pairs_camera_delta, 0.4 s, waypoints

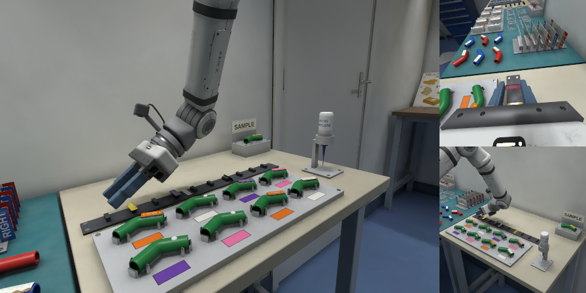R -195 92 438, -65 68 -34, -59 -15 80, 33. Camera 235, -4 -97 -25

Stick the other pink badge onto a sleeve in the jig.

position x=+60 y=-22 z=-19 rotation rx=-9.3 ry=+28.3 rz=-21.0 grip=-1
